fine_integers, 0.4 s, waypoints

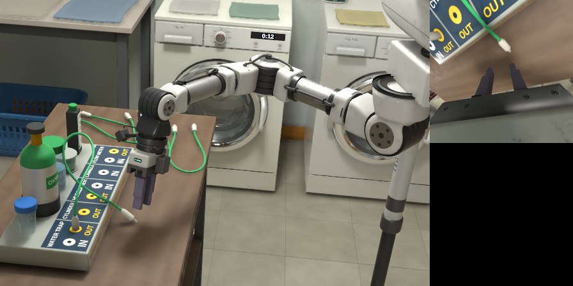R 805 -7 909, 16 23 -96, -50 -82 -28, 34. Base. Camera 894 1297 1735, -17 -87 -46, -99 16 5
80458,-661,90919,-27665,7796,-1337,3385,0,0,0

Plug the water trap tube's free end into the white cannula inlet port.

81180,-894,89858,-27621,7815,-1221,3385,0,-2,-1
